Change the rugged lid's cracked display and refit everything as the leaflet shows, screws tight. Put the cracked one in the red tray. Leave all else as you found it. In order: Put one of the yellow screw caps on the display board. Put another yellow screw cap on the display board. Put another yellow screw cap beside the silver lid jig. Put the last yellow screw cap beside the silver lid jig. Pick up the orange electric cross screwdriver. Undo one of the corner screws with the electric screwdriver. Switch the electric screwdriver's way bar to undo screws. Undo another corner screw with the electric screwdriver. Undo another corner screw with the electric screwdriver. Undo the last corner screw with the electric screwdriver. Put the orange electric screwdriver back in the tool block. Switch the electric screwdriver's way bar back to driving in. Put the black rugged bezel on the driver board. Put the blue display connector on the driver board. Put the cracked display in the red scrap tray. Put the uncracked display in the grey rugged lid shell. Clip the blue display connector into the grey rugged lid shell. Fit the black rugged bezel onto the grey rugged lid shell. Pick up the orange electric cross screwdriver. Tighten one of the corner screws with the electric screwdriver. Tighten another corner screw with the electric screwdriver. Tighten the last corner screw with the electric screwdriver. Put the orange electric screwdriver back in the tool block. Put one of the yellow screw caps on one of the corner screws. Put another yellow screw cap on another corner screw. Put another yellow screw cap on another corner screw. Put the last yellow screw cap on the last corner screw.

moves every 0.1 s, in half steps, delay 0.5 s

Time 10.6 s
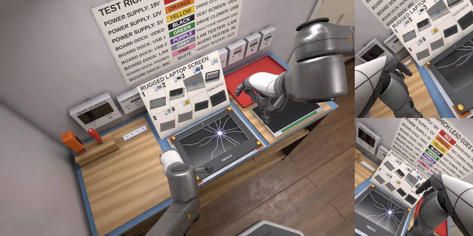C558 R540626336500600500455500589074t509490633i517612634m507547582r489542576e631592343 L479685312500600500546500411073t509510633i517388634m506453581r490456571e466584218

R496510480486496506500e504510504
R492514471478496509500e508512506
R490514462469496513500e511518510
R487514451460494518500e516526513
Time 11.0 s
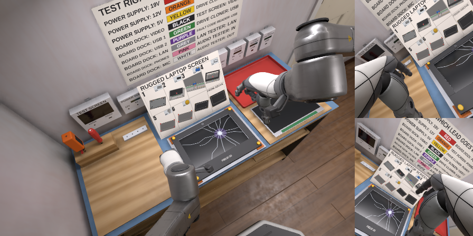C558 R540626336500600500455500589074t509490633i517612634m506547580r489543572e631593343 L479685312500600500546500411073t509510633i517388634m506453581r490456571e466584218

R485510441452496520500e518530513
R484502434443498525500e521536515
R481486427432502528500e525540517
R479468427421508532500e528544516
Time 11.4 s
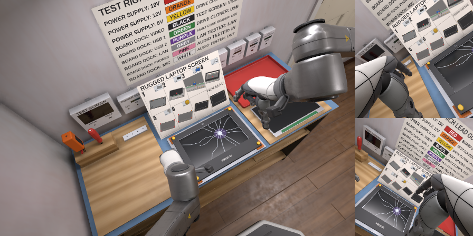C558 R538629330496599487452509588074t509490633i517612634m506547580r489543572e633595344 L479685312500600500546500411073t509510633i517388634m506453581r490456571e466584218

R477446435411516534500e532548516
R475424447401526533500e534554517
R475404470388534531500e532558516
R476396495379542526500e535562515
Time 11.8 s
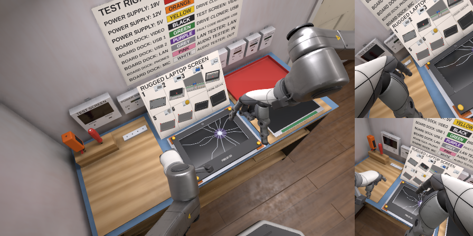C558 R533630316482586453447532579074t509490633i517612634m506547580r489543572e637601347 L479685312500600500546500411073t509510633i517388634m506453581r490456571e466584218

R479398523372546518500e534564513
R487408547365548510500e535566511
R496426570359548505500e529568508
R505448588352544500500e532566507
